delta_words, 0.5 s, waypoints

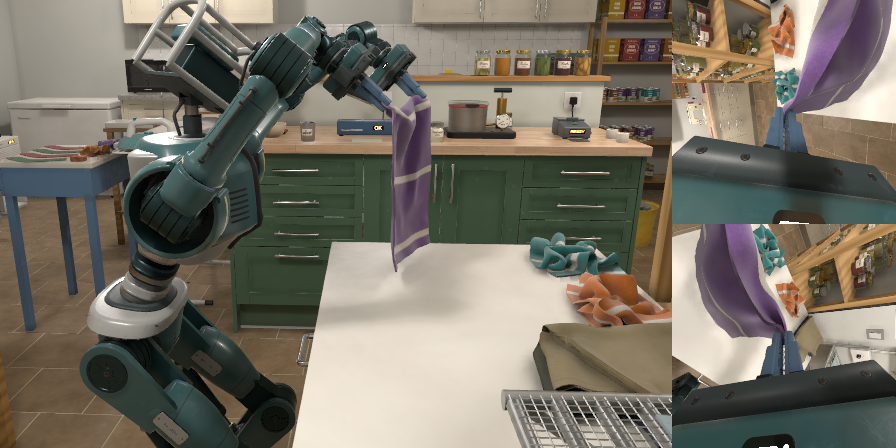R 98 115 1297, 74 65 -16, 59 -75 -30, 4. L 199 117 1490, 66 67 -34, -60 74 31, 4. Base. Camera 1312, 0 28 96, 100 0 0

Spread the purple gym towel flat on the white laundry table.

R up 48 tipaway 0 close 4 L up 48 tipaway 0 close 3 B500500500
